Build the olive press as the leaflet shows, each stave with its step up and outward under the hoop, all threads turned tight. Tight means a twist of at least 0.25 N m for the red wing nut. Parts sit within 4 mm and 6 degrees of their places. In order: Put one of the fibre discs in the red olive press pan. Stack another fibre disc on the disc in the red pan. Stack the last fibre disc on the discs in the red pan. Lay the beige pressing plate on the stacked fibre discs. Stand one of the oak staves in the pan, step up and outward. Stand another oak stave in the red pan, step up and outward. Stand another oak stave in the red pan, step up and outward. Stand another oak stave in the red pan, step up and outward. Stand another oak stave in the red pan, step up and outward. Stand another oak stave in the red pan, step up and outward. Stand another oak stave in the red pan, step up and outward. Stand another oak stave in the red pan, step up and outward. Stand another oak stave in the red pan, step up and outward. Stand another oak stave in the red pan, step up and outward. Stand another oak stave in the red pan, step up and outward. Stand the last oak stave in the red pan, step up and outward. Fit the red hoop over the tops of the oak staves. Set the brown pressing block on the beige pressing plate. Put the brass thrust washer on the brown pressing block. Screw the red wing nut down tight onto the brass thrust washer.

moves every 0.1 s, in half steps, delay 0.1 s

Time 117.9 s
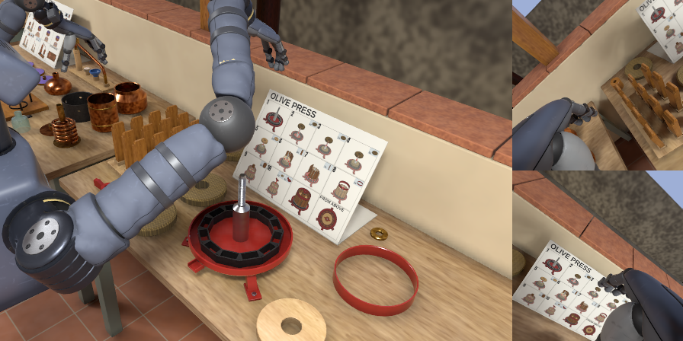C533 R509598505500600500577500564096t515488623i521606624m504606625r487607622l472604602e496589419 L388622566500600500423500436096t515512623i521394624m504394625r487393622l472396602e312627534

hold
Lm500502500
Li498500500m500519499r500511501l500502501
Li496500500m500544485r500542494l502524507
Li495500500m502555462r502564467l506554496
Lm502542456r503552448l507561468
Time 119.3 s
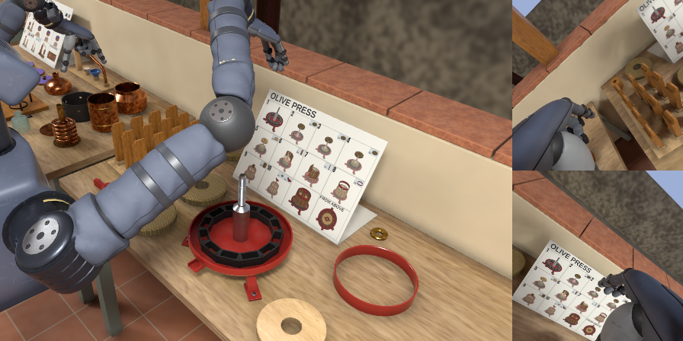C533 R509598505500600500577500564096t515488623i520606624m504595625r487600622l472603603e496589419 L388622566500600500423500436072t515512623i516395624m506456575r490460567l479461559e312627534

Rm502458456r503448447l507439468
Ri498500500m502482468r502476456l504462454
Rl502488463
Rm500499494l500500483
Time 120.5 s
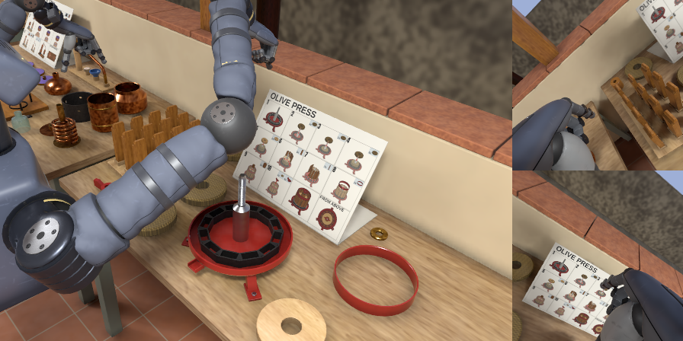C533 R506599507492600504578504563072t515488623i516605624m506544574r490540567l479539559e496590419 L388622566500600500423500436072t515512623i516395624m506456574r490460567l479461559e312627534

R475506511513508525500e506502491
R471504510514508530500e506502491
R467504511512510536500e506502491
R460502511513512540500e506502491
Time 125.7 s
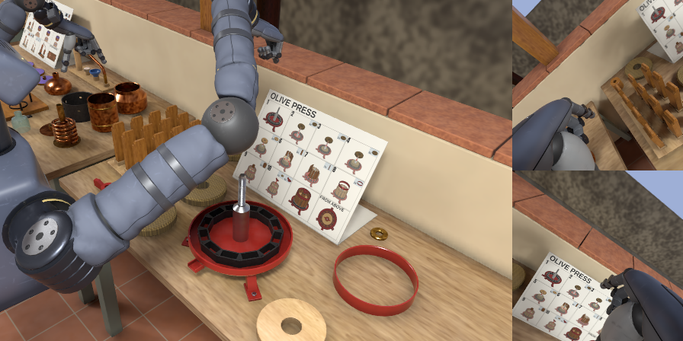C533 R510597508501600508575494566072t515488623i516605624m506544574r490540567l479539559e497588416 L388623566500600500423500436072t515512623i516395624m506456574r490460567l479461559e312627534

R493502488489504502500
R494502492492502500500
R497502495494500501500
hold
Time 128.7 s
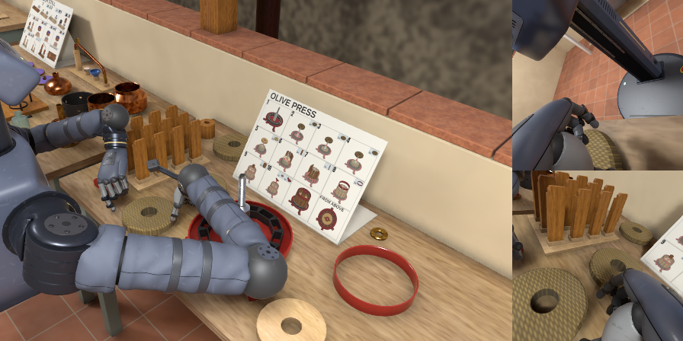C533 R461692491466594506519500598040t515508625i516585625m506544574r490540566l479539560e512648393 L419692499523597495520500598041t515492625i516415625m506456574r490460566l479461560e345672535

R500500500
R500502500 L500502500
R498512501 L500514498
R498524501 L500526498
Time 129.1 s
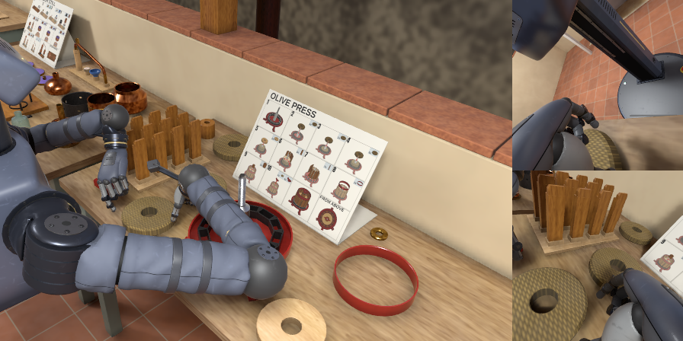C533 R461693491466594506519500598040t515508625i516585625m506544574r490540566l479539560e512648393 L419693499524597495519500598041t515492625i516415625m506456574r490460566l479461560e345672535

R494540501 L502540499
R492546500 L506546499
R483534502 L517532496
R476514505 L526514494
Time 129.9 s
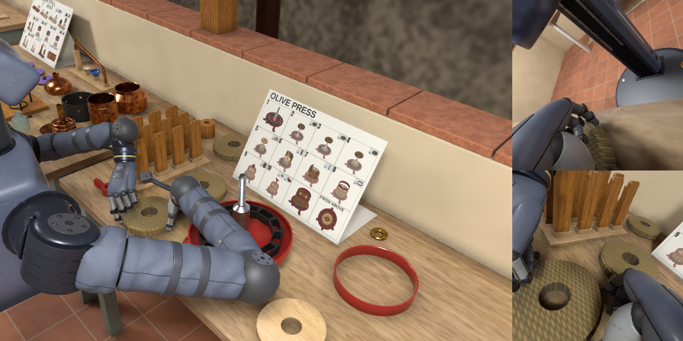C533 R456702492467594506520500598044t511507624i514588625m506544574r490540566l479539560e509655396 L424702498523597495519500598044t520493625i517412625m506456574r490460566l479461560e348677533

R485490501t506507501i502492501m500500499r500500499l500500499 L508488500t494496500i498505500m500500499l500500499
R486476499t506511500i502488500m500500497r500500497l501500497 L508476500t494491500i498509500m500500497r500499498l500500498
R493450496 L515452495t494490500i498511500r500500497l501500497
R504430491m500500497r500500497l501501497e513458497 L523430491m500500497r500500497
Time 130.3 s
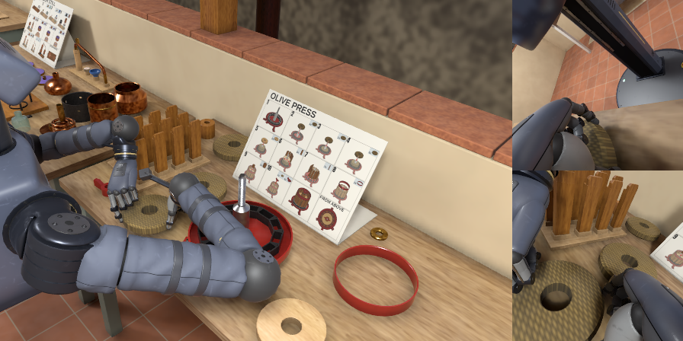C533 R456699492467594506520500598043t508508624i512589625m506544573r490540564l479539558e510654396 L425699498522597495520500598044t522493625i518412625m506456573r490460565l478461559e350677533

R521414482m500500497r500500497l501500497e519442480 L541412481m500500497r500500497l501499497e571478521
R537404472 L560404473m500500497r500500497e594460528
R549400466501500502500i503489501m500500497r500500497l500500498 L569398469e607454525
R549398464 L570398465499500498500m500500497r500500497l500500498e606438522
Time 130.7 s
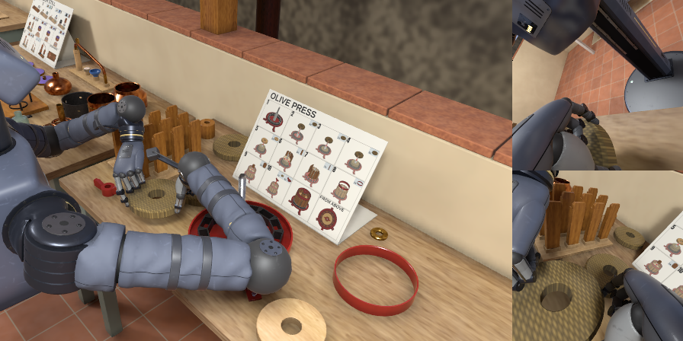C533 R464681488467594507521500598042t508509624i512589625m506544569r490540561l479539555e513643391 L433681494522597496520500598043t522492625i518412626m506456569r490460561l479460555e363672538

R547398464m500500497r500501497l500500498 L570398465e606432514
R547396464500498502500 L567396466499500498500m500500497r500499497l500500498
R547398464500500502500m500500497r500501498l500501498 L568396464e604428493
R552398463 L572398463499500498500m501500497r500499498l500499498e592414493
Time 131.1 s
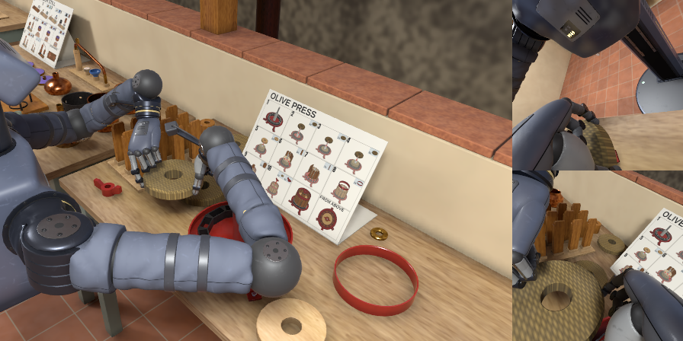C533 R477660481467594507522500598042t507509624i512589625m506544566r490541558l479540553e515632380 L446660487522597495521500598043t522492625i518412626m506456566r490460558l479460553e385659541

R556404462m501501497r500501499 L576404462499500496500e590414482
R561410459 L581410459e592424468
R572424457r500501499l500501499 L590424455m500499499r499499499l500499499e593434454
R580438455 L600438451e581424453
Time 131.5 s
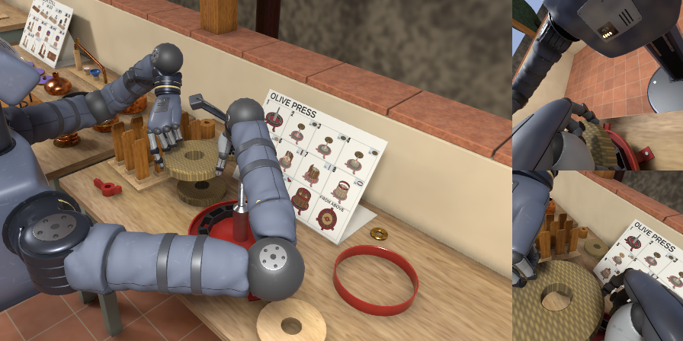C533 R492641472467594507523500597043t507509623i512590625m507545563r490542557l478541552e515625372 L461641479523597495522500598043t522492625i518412626m507456563r490459557l478459551e404642537

R585458454 L606458451e566414456
R584474456501494502500r499501499e497498487 L603474454499496498500e556422453
R570490463e496502483 L589490461499494496500r500499500e550454452
R551504473502494500500 L570504471e538478460
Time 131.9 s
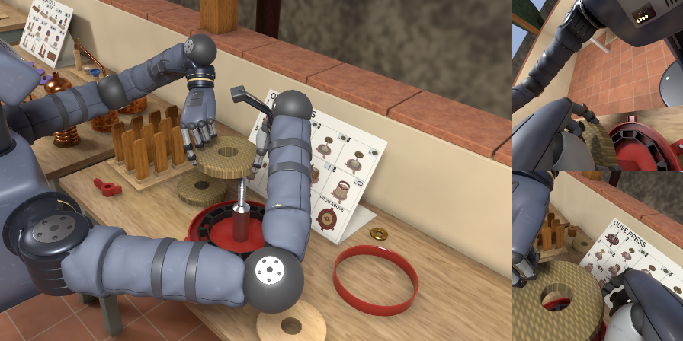C533 R512633463467594507522500598043t507509623i512590625m507545563r490542556l478542551e514623365 L481633469522597495521500598043t523492625i518412626m507455563r490458556l478458551e418626527

R524510485 L545512484e522494476
R501512494 L522514493e511508488
R490510500 Le503510497
L508502502
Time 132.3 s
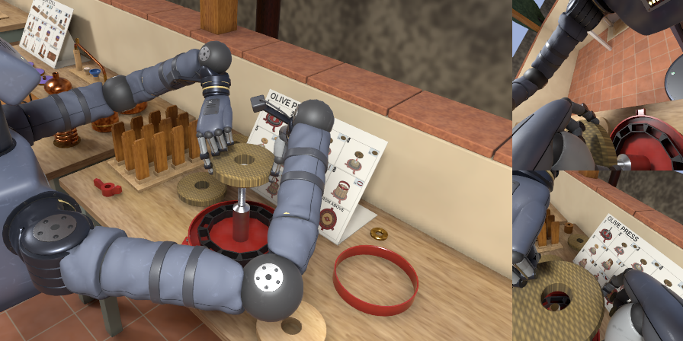C533 R519636460467594507521500598043t507509623i512590625m507545563r490543556l478542551e513624363 L488636466523597495520500598043t523492625i518412626m507455563r490457556l478458551e424624521

hold
L506498499
R485498501 L506500499
R483510502 L504512501
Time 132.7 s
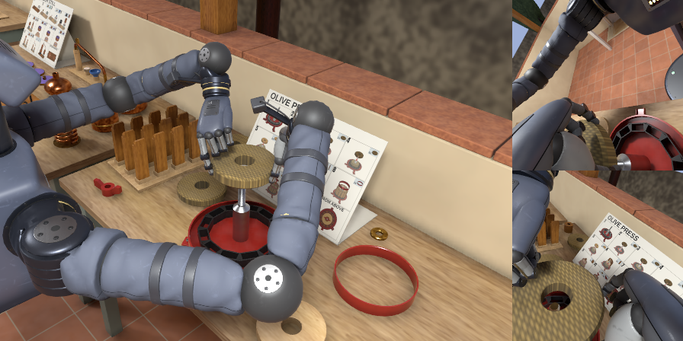C533 R519636460467594507521500598043t507509623i512590625m507545563r490543556l478542551e513625362 L488636466523597495520500598043t523492625i518412626m507455563r490457556l478458551e424625521

R481528502 L502528500
R483558502 L502558500
R485584503 L504582501
R485594501 L506594501e485554511
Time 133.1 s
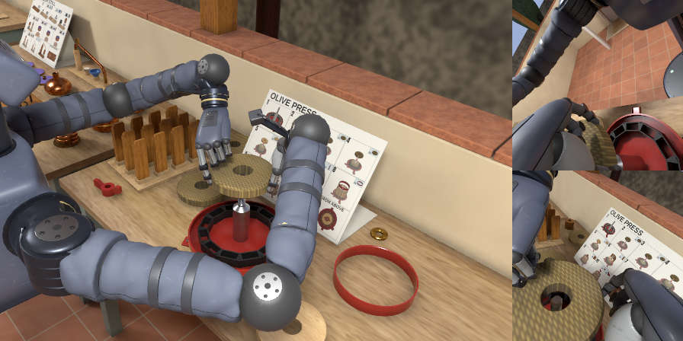C533 R519645460467594507521500598043t507509623i512590625m507545563r490543556l478542551e513628361 L488645466523597495520500598043t523492625i518412626m507455563r490457556l478458551e423629523

R485592501 L506590501e486546509
R485588501 L504586501
R485586501 L504586499
R487588501 L508588500
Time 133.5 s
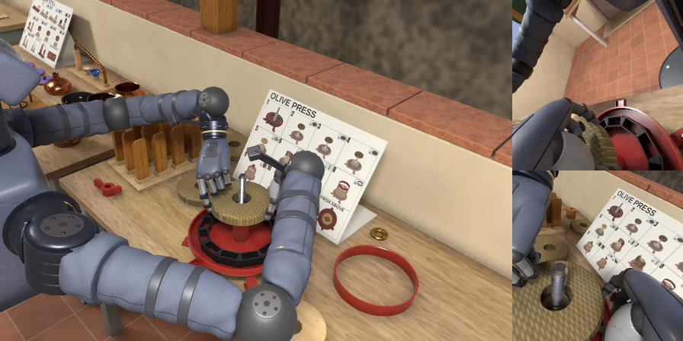C533 R518665460467594507521500598043t507509623i512590625m507545563r490543556l478542551e512634357 L487665466523597495520500598043t523492625i518412626m507455563r490457556l478458551e419641525

R487588501 L508586502
R487568501 L506566501
R485544503 L506540501
R485520503 L506516501500498498500
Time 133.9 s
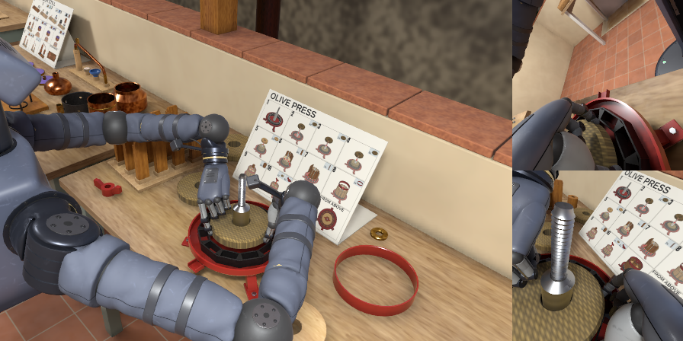C533 R519681460467594507521500598043t508509624i512590625m507545563r490543556l478542551e510641356 L488681466523597495520500598043t522492625i518412626m507455563r490457556l478458551e417651524

hold
hold
hold
R500504500t508506501i504489501m499500501r500500501l500500501 L495504503t495493500i499509500m500500501l500500501
R513502497t507501501i503494501m499499505r500499504 L482502506t494498500i498505500m500501505r500501502
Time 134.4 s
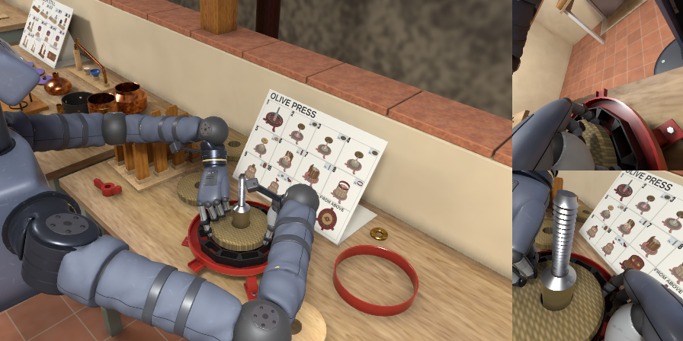C533 R518682460468594507521500598043t508509623i512590625m507545563r490543556l478542551e510641356 L487682466523597496520499598043t522492625i518412626m507455563r490457556l478458551e416651524

R522500495500498502500t506496501i503500500m499501507r500498509l501498504 L473502508t495504500i498499500m500501509r500502507l501501504
R524496495t502493500i501505500m500499509r500499506l501498507 L472496508t497508500i498494500m499499508r500502509l501502505
R517484496i500506500m500499507l501498506 L481484504i499494500m499500506
R507470497r500500502e502484500 L492472500m500500504r500500504e498484508
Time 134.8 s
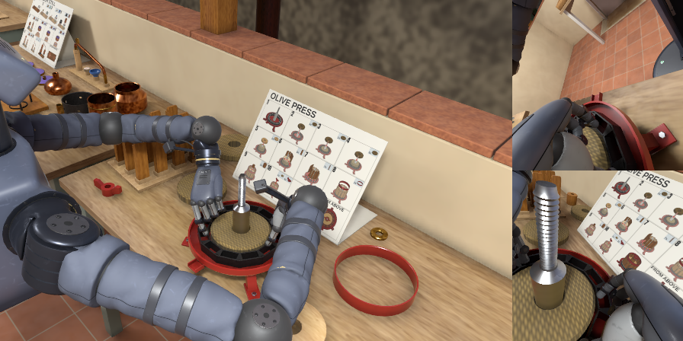C533 R523682459466594506520500598044t515507625i515587626m506545570r490541563l478540555e510642357 L483682467524597496519500598044t516494625i515413626m507456571r490460562l478459555e412653527

R502446499m500500502r500499503l500500502e504474501 L499446498m500501502l500500502e509468504
R500422500r500500502 L500422500e513452505
R498398501r500500501 L500398500l500500502
R498386501 L500386500
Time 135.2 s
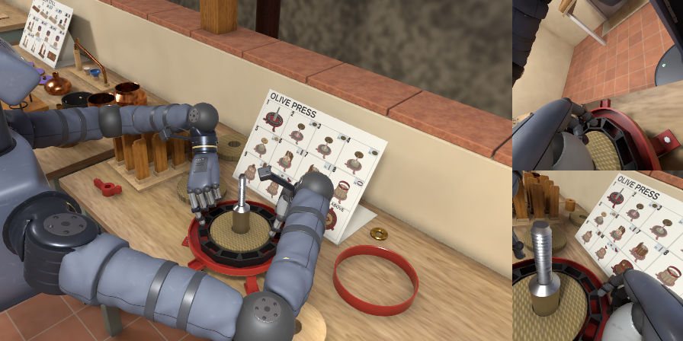C533 R524671459466594507520500598048t515504624i515590626m506543574r490540566l478539559e511637357 L482671467524597496519500598049t515497625i515410626m506456574r490460566l478460558e413647529

R500392500 L500392500
R500408500 L500410500l501501501
R500436500 L500438500
R500460500 L500462502
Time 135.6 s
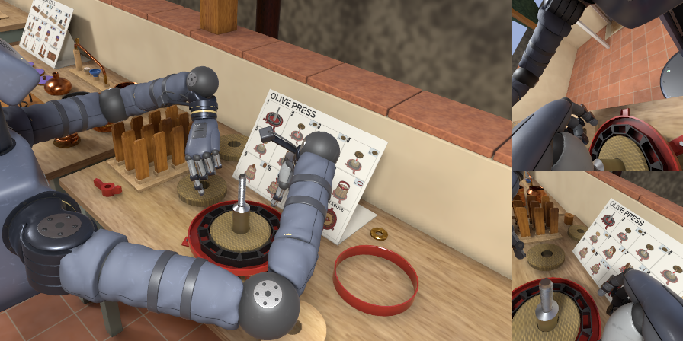C533 R523649459466594507520500598048t515504624i515590626m506544574r490541566l478539559e513630360 L482649467524597496519500598049t515497625i515410626m506456574r490460566l478460559e417635528

L500482500
R500494500
hold
hold
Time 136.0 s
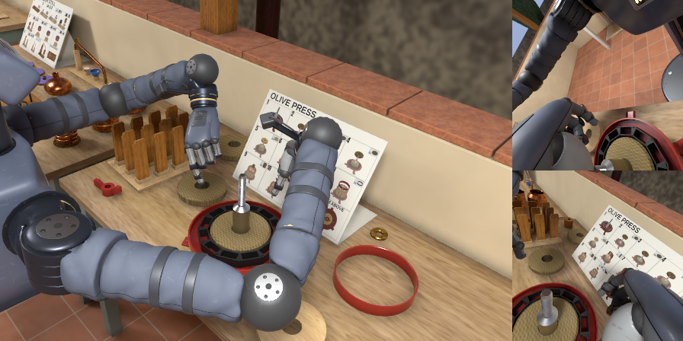C533 R523644459466594507519500598048t515504624i515590626m506544574r490541566l478539559e513629362 L482644467524597495519500598049t515497625i515410626m506456574r490460566l479461559e418632527

hold
R500490500e501486496 L500490500e498486501
R500474500e499468498 L500474500e497468503
R498458500e500460500 L498458500e498458500
R498450500e501458502 L498450500e502456499
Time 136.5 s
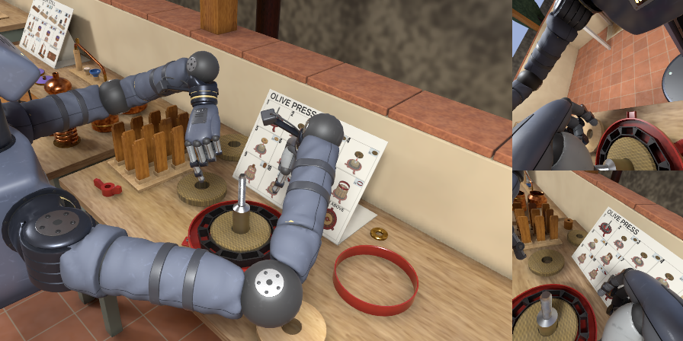C533 R523641459466594507519500598048t515504624i515590626m506544574r490541566l478539559e513625361 L482641467524597495519500598049t515497625i515410626m506456574r490460566l479461559e418628527

R500456500e500458502 L500454500e500460498
R500458500e500458500 L500458500e500460500
R500464500e500462500 L500464500e500462500
R500472500e499466498 L500474502e496468501
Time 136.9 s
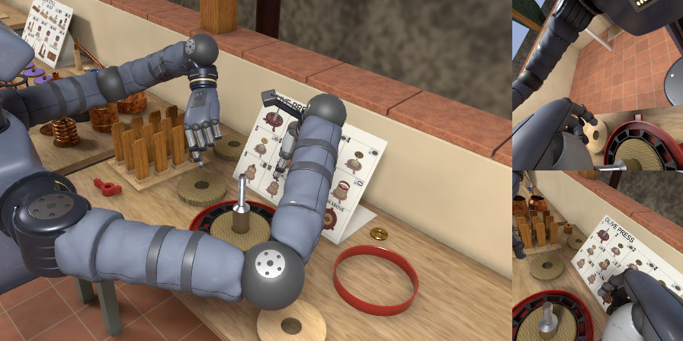C533 R523631459466594507519500598048t515504624i515590626m506544574r490541566l478539559e513616362 L482631467524597495519500598049t515497625i515410626m506456574r490460566l479461559e418619527

Re499480496
hold
hold
hold
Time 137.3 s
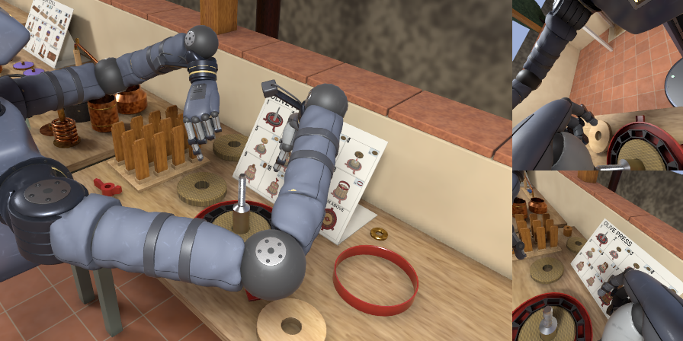C533 R523628459466594507519500598048t515504624i515590626m506544574r490541566l478539559e513612361 L482628467524597496519500598049t515497625i515410626m506456574r490460566l479461559e418615527

hold
B502500499
B510500492
B524500480
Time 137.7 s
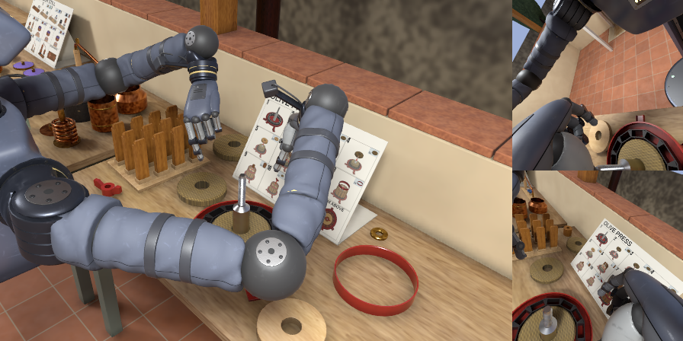C533 R523628459466594507519500598048t515504624i515590626m506544574r490541566l478539559e513612361 L482628467524597496519500598049t515497625i515410626m506456574r490460566l479461559e418615527

R506504501 L506502501 B539499467
B550498458
L508504500 B556498453
B559497453
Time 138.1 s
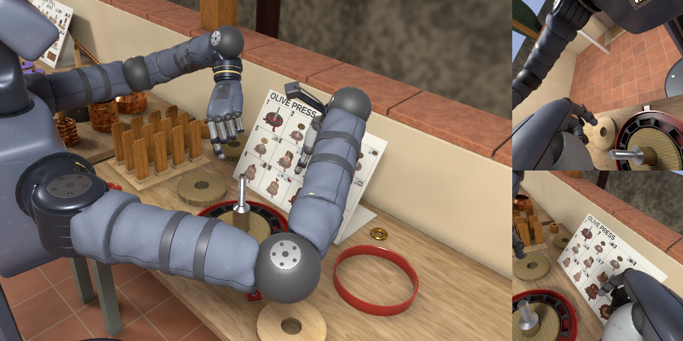C533 R538628455467594509528500596048t515504624i515590626m506544574r490541566l478539559e520612359 L498628467523597493528500596049t515497625i515410626m506456574r490460566l479461559e440615533

R499498498 B557498454
R499498498 B550498459
B539499468
B525499478
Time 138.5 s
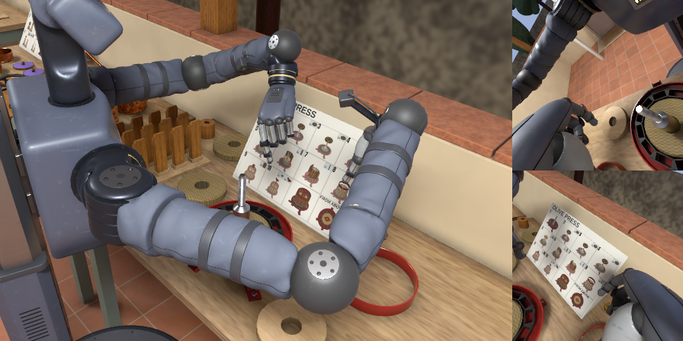C533 R563628448468594514540500591048t515504624i515590626m506544574r490541566l478539559e531612355 L524628465522597490540500591049t515497625i515410626m506456574r490460566l479461559e475615538

R492494500 B511499492
L490494500 B501500504
L491496502 B498500517
B498500528
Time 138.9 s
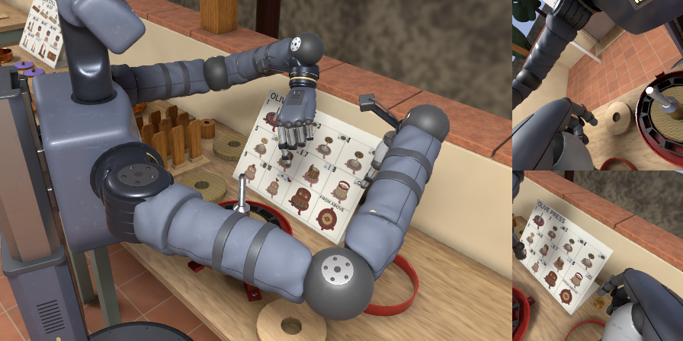C533 R569628446469594515544500590048t515504624i515590626m506544574r490541566l478539559e534612354 L531628464521597490544500590049t515497625i515410626m506456574r490460566l479461559e484615539

R503502505 L503502505 B498499538
B498499547
R497500503 B497499555
L496498501 B497499563
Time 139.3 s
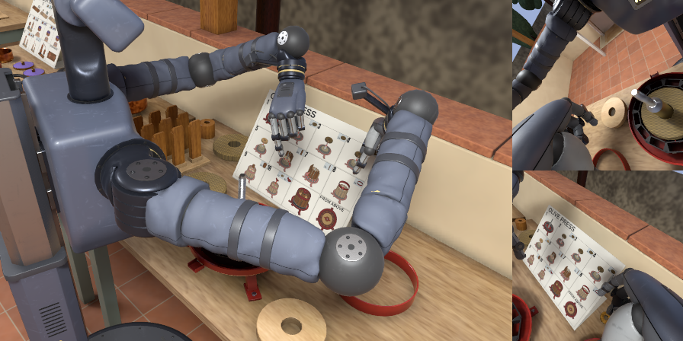C533 R566628461468594512534500594048t515504624i515590626m506544574r490541566l478539559e541612366 L527628476523597492534500594049t515497625i515410626m506456574r490460566l479461559e472615545

B497499569
R500500502 B496499574
L500500502 B496499577
R498498501 B496499579
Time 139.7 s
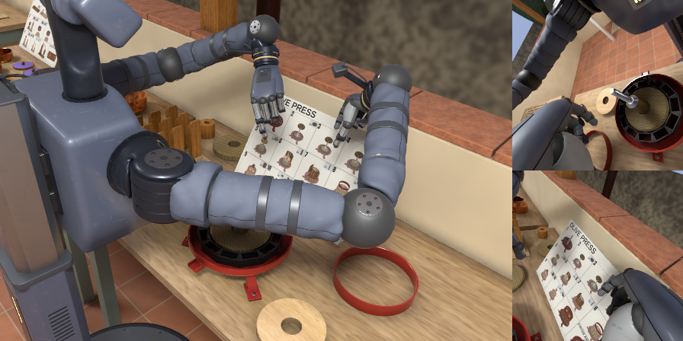C533 R557628489466594505514500599048t515504624i515590626m506544574r490541566l478539559e552612391 L515628495524597497514500599049t515497625i515410626m506456574r490460566l479461559e448615552

B496499580
B496499579
B497499576
B497499572
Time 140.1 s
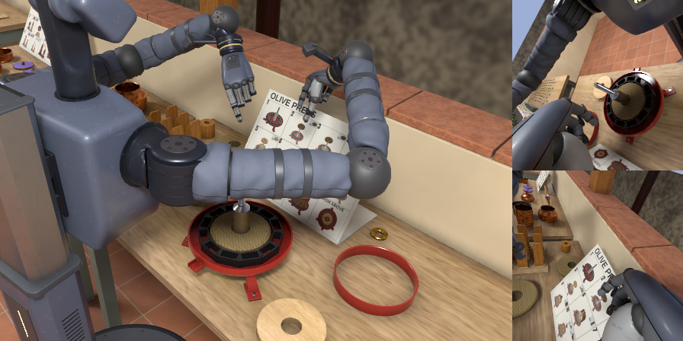C533 R539628519466594497490500600048t515504624i515590626m506544574r490541566l478539559e558612423 L497628515524597502491500600049t515497625i515410626m506456574r490460566l479461559e419615554

B497499567
R500500498 B497499560
B498499552
B498499543
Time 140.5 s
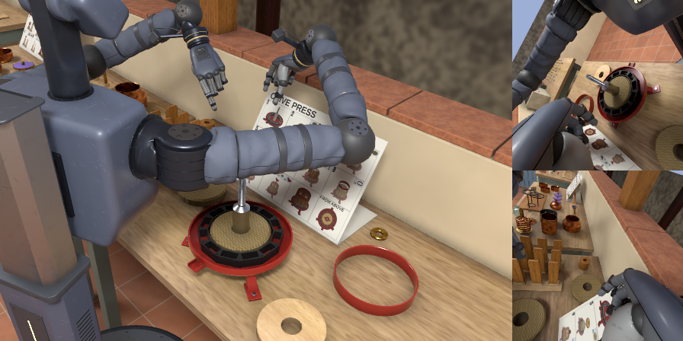C533 R519628540467594490471500596048t515504624i515590626m506544574r490541566l478539559e556612450 L479628528523597507471500596049t515497625i515410626m506456574r490460566l479461559e394615551

R502500499 B498499533
L502500499 B499499522
R503498497 B500499511
R505500497
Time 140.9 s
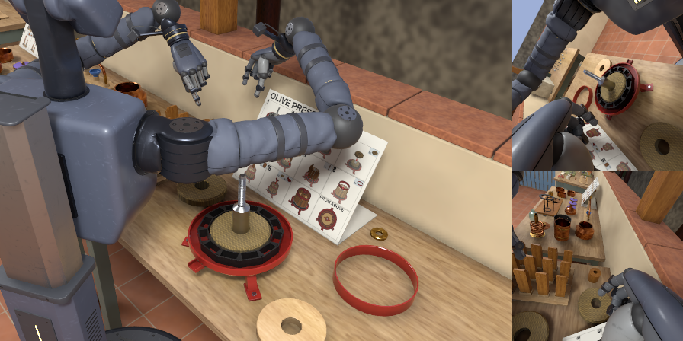C533 R507628549469594486461500592048t515504624i515590626m506544574r490541566l478539559e554612463 L468628533522597509461500592049t515497625i515410626m506456574r490460566l479461559e382615547

hold
hold
hold
R498500500t500501500i500501500 L498500500500498500500t500502500 B500500500
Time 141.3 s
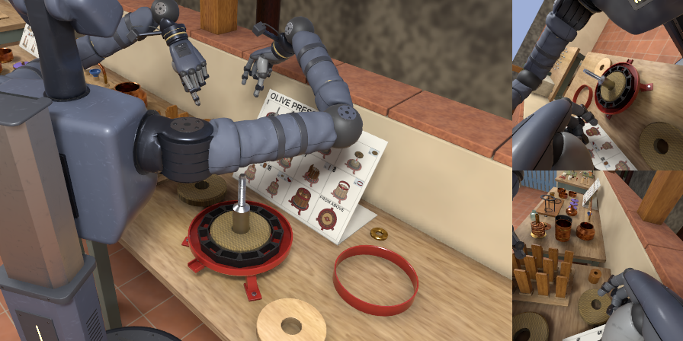C533 R507628549469594486460500592048t515504624i515590626m506544574r490541566l478539559e554612463 L468628533522597510460500592049t515497625i515410626m506456574r490460566l479461559e381615546

R499506498500502500500t500505500i500497500 L498506500500490502500t500498500i500504500
R497516493500504500500 L496516499500480502500
R493530488500506500500 L492530498497460503500
R488544483500508500500t500501500i500497500 L489544495494442507500t500498500i500502500
